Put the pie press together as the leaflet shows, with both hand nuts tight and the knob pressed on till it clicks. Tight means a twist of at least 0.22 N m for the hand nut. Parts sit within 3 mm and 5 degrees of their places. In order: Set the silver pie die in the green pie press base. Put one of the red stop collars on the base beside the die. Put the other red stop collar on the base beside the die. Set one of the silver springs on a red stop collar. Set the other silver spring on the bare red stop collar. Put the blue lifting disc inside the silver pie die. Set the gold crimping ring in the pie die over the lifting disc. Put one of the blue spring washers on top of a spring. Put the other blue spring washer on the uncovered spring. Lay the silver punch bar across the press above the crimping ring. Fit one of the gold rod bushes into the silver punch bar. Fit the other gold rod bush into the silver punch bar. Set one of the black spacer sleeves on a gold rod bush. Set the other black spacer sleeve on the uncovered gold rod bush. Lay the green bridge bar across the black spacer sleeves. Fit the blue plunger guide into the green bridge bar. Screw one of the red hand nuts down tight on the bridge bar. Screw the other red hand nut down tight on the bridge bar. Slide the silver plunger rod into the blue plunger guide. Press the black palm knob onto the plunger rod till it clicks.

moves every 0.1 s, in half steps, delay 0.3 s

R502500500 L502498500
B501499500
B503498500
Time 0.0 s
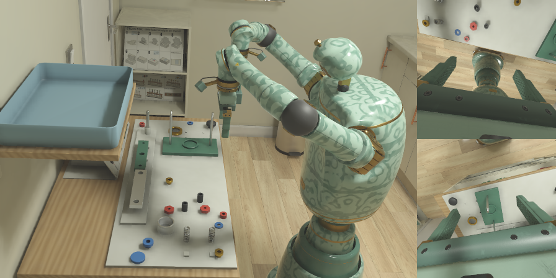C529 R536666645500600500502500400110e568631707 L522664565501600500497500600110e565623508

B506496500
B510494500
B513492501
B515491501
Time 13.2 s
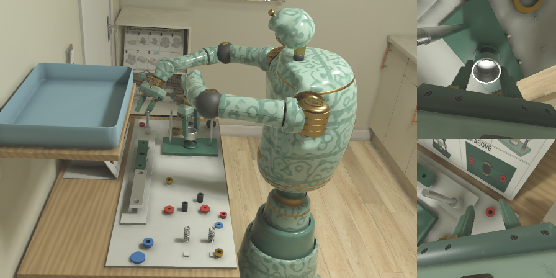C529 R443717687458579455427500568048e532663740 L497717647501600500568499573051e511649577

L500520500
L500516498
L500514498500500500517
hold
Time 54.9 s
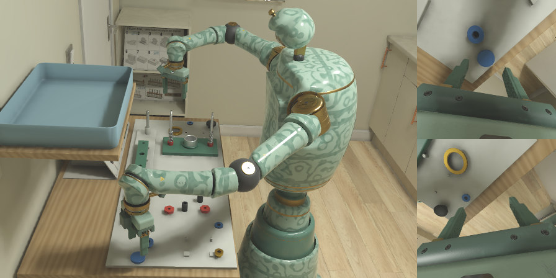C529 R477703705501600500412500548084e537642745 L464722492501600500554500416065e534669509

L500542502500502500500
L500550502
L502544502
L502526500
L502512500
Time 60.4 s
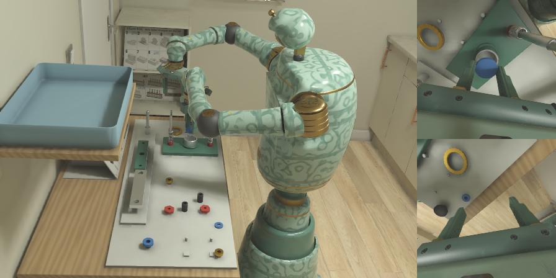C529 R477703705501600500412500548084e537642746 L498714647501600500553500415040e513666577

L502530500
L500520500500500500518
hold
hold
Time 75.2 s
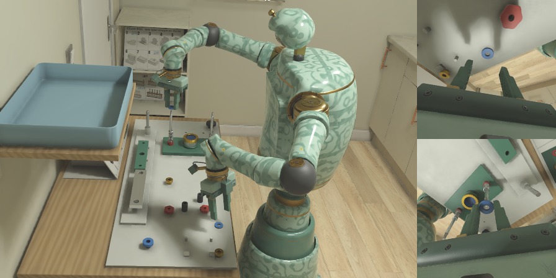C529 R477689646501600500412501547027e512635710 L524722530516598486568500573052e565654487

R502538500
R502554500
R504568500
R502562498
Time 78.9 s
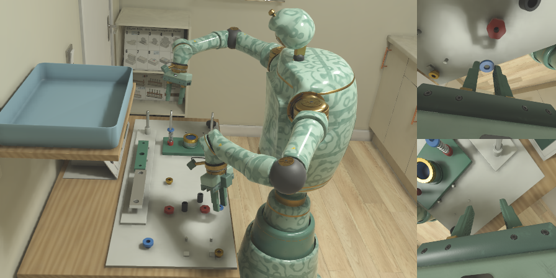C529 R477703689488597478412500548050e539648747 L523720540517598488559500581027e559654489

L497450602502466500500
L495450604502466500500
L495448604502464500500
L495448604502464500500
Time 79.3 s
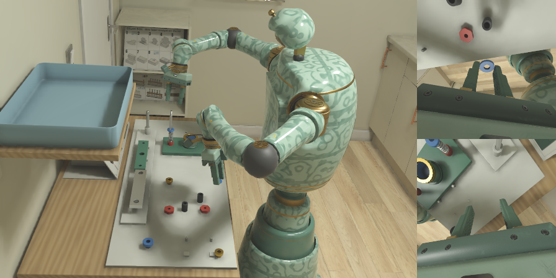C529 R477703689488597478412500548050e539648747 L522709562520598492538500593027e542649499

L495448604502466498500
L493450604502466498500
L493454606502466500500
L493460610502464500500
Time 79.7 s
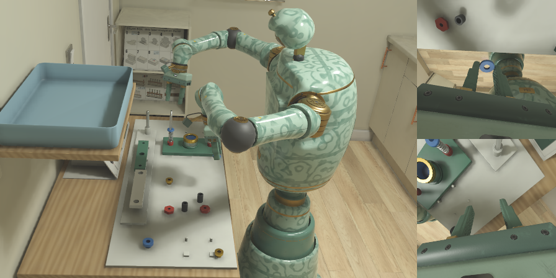C529 R477703689488597478412500548050e539648747 L521699583521598496514501599027e528640513

L493468610502464500500
L493476614502464500500
L493484616502464502500e477484594
L493492616504466502500e483488598
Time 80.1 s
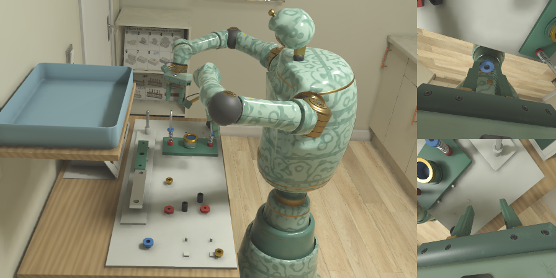C529 R477703689488597478412500548050e539648747 L519690605522597501489501599027e519630530

L493496616504466502500e489490596
L491498608502468502500e495494590
L493500596502472500500
L493500570502478500500
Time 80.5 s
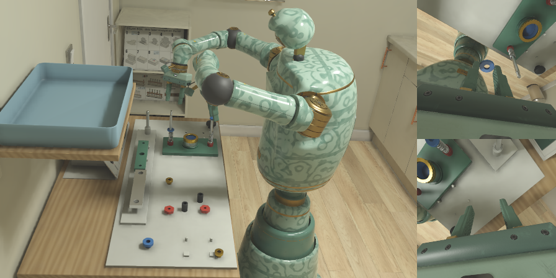C529 R477702689488597478412500548050e539648747 L518687628521598506465501594027e514625550

L496500544502486502500
L498500522
hold
L500498500502500500500
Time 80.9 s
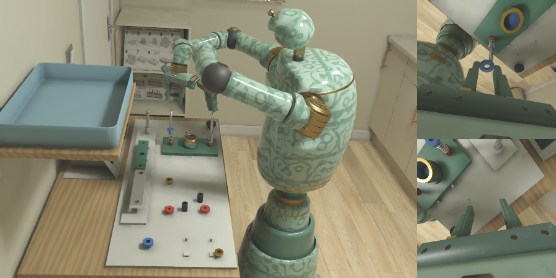C529 R477703689488597478412500548050e539648747 L517687645519598510449502586027e514624568

hold
L502500500
L506508504
L512514508
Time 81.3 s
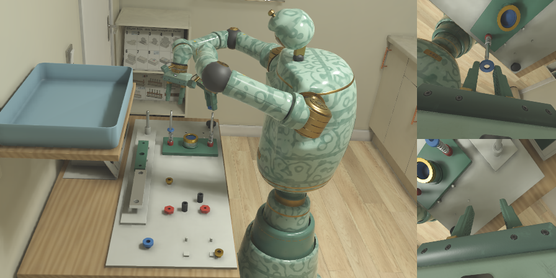C529 R477703689488597478412500548050e539648747 L516687647519598511447500585027e514624570

L512520506
L508524504
L502526502
L502526500
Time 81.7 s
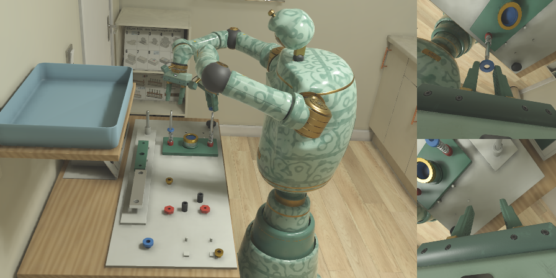C529 R477703689488597478412500548050e539648747 L518689648519598511448500585027e514624570

L500532500
L502540500
L502554500
L500566502502500500500
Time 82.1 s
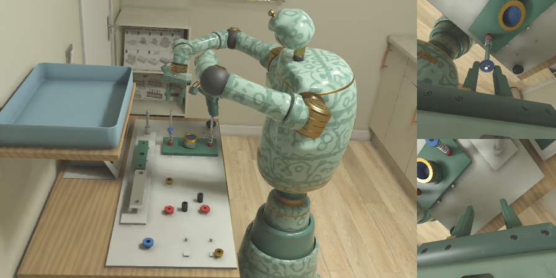C529 R477703689488597478412500548050e539648747 L518695649519598511448500585027e513627571

L500562502
L500548502
L500532502
L500520502500498500517
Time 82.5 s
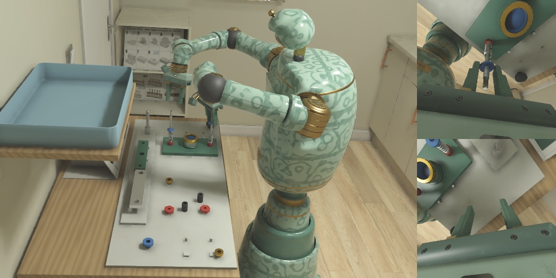C529 R477703689488597478412500548050e539648747 L518706648519598511448500585027e512634572

L500508502
hold
hold
hold
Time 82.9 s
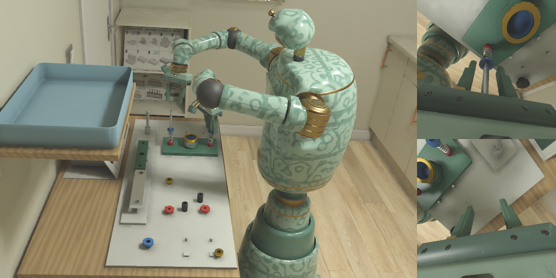C529 R477703689488597478412500548050e539648747 L518713649519597512447500585044e511638572

hold
hold
L492494494
L480488484500502502500
L460482466500512502500
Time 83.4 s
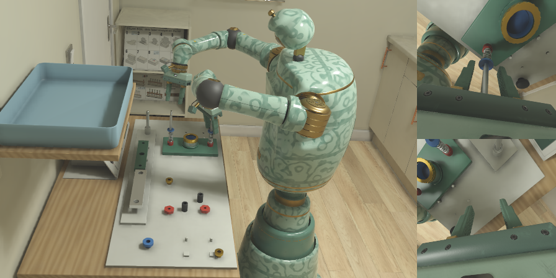C529 R477703689488597478412500548050e539648747 L518713649519597512447500585044e511639573

L447482447502524502520
L441490425502542504500
L439498409502558508500
L439502401504566508500
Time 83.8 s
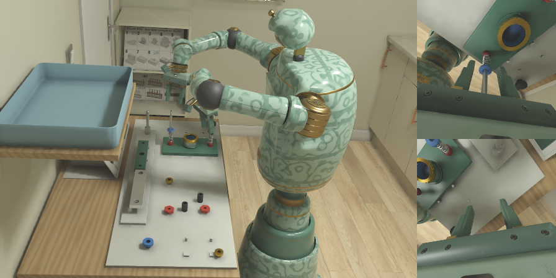C529 R477703689488597478412500548050e539648747 L512710644518598511452499588044e511638569

L439504401504568508500
L439504403502568508500
L437502401502568508500
L437502401502568508500
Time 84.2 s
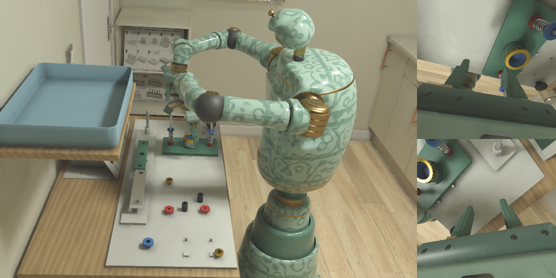C529 R477703689488597478412500548050e539648747 L500710625518598507491495599064e510642555

L437504401504568508500
L437504403504568508500
L439502405502566510500
L437502403502568510500
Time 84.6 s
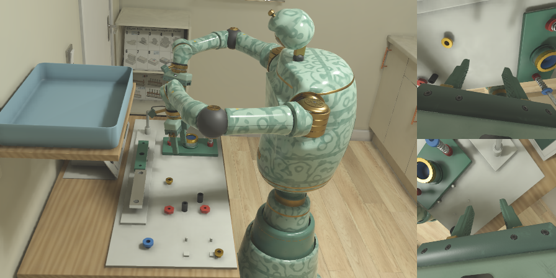C529 R477703689488597478412500548050e539648747 L486710605514599502540493592064e512647542

L439504405502568508500
L435504403504568508500
L437502407504566508500
L443502411502562508500
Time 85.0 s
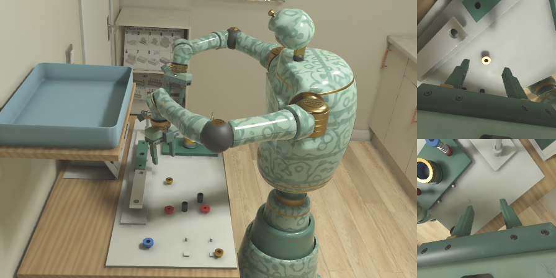C529 R477703689488597478412500548050e539648747 L473711585508600500578494562064e516652531

L449502421502556508500
L463502444502540508500
L476500466502526506500
L488498484
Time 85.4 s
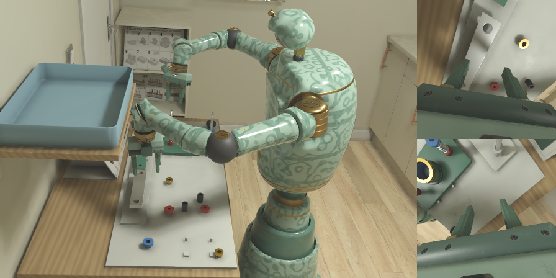C529 R477703689488597478412500548050e539648747 L461712566504600500598497520064e519658526

hold
hold
hold
hold
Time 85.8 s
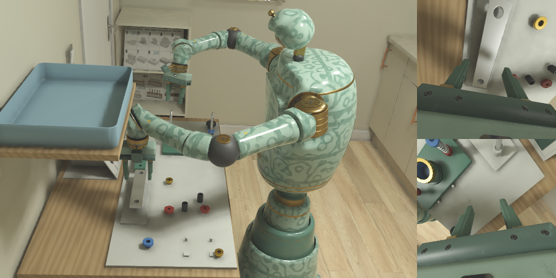C529 R477703689488597478412500548050e539648747 L456712559501600501600499504064e520660524

hold
hold
L500500502
hold
L502498502
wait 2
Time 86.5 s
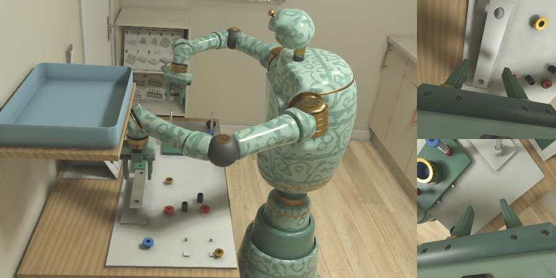C529 R477703689488597478412500548050e539648747 L456712559500600501600500504064e520660524

L502508500500502500500
L502518500
L502534500502502498500
L500544500
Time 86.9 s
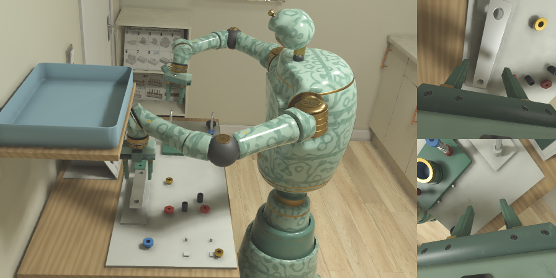C529 R477703689488597478412500548050e539648747 L456712560500600501600500504064e520660524

L502546500
L502538500
L502526500
L500516502
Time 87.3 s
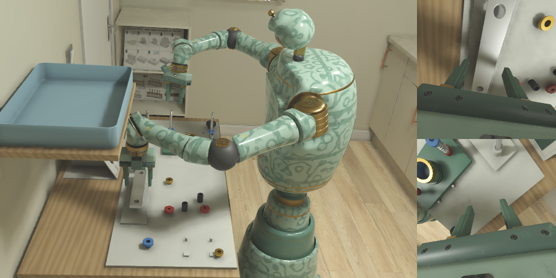C529 R477703689488597478412500548050e539648747 L456720560502600502600498503064e520663525

L500508502
hold
hold
L502498500500500500466
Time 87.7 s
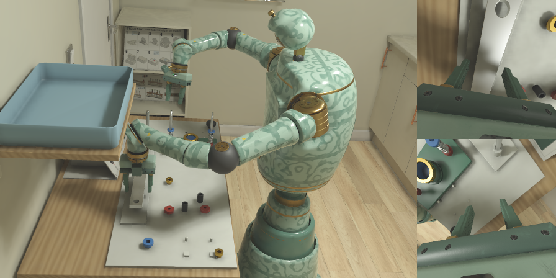C529 R477703689488597478412500548050e539648747 L457725560501600502600499503064e520667526

hold
hold
hold
hold
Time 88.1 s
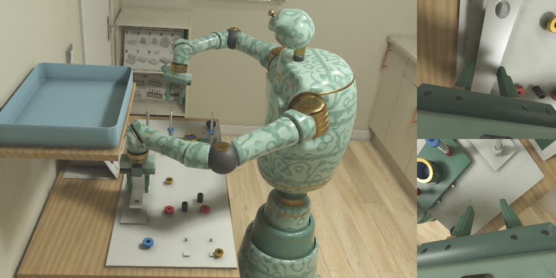C529 R477703689488597478412500548050e539648747 L457725560501600502600499503039e520667526

hold
L500488500
L502472500
L504450506500504500500
L512438516500514500500
L528446544500536500500
L545466572500556500500
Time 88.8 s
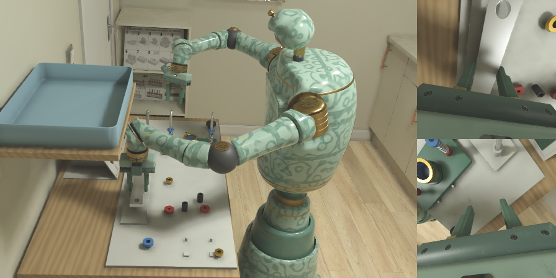C529 R477703689488597478412500548050e539648747 L457723560501600501600498503039e520666526

L553484589500568500500
L555490593502572500500
L557490597502574500500
L557488595500572500500
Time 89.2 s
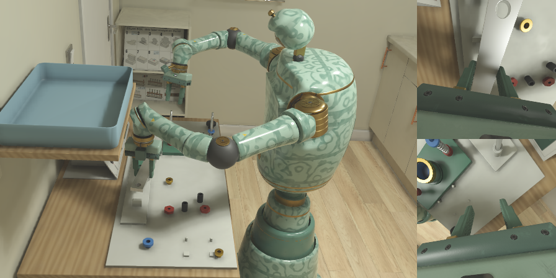C529 R477703689488597478412500548050e539648747 L462713568501600501598499480039e520662525

L555482597500570500500
L551474595502568502500
L545462592502564500500
L539452590500560500500
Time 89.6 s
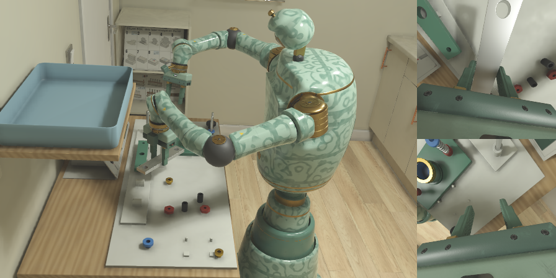C529 R477703689488597478412500548050e539648747 L473712587501600501575499434039e517663531

L535444588500552500500
L533440586500546500500e483472570
L535440588502538500500e487468574
L537448586502526502500
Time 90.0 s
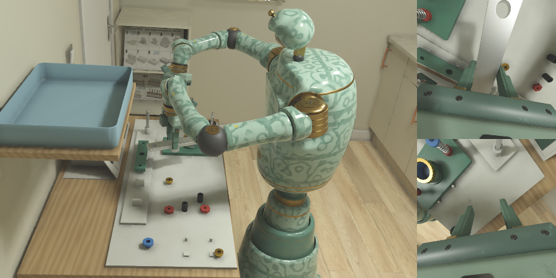C529 R477703689488597478412500548050e539648747 L482705607501600500536500407039e513661542

L539454580500516502500
L537462570500510500500
L527472550500506500500
L518482532
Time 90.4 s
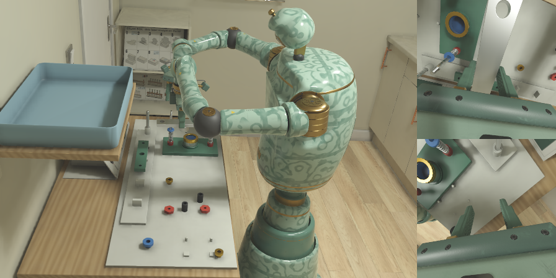C529 R477702689488597478412500548050e539648747 L489693625501600501509500400039e510653557

L508490514
L504496504502500500500
hold
hold
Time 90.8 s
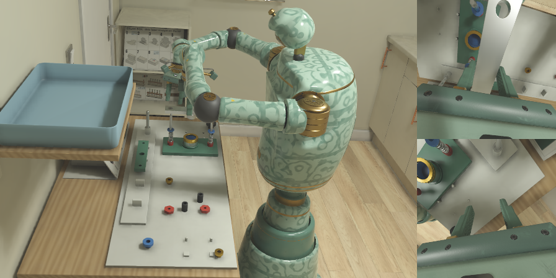C529 R477703689488597478412500548050e539648747 L495687637500600500504500400039e510648567

hold
hold
L500498512
L500500526500500498500
L502504542498500496500
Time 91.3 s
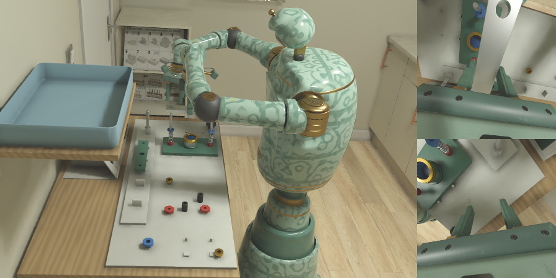C529 R477703689488597478412500548050e539648747 L495687637500600501504501400039e510648568

L501508550500502496500
L502516538500502498500
L502522516
L502524502
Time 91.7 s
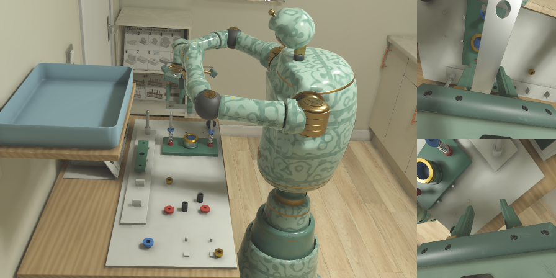C529 R477703689488597478412500548050e539648747 L495688642502600500504500400039e510648573

L502526500
L502532500
L502542500e502540500
L502556498
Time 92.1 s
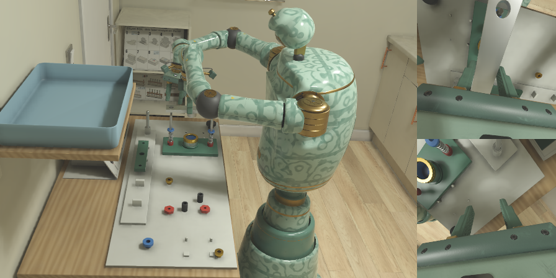C529 R477703689488597478412500548050e539648747 L495692647503600500503500400039e511651578

L502564500
L500554500
L502536500
L502516498
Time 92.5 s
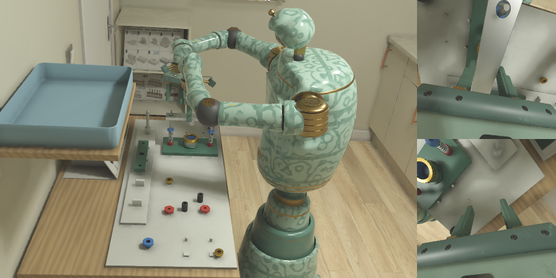C529 R477703689488597478412500548050e539648747 L495702647503600500503500400039e512659578

hold
hold
hold
L500502500
